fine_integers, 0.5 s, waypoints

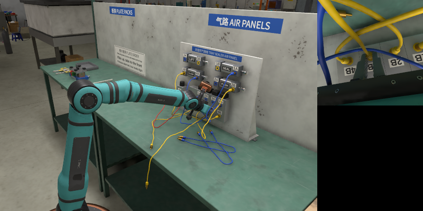R 868 234 962, 76 31 -57, -37 93 0, 13. Base. Camera 214 -944 1597, 25 88 -41, 96 -28 0
86832,23382,96208,-4181,21482,2160,1253,0,0,0

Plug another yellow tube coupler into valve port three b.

86784,23390,96255,-4127,21296,2170,31,4,7,0
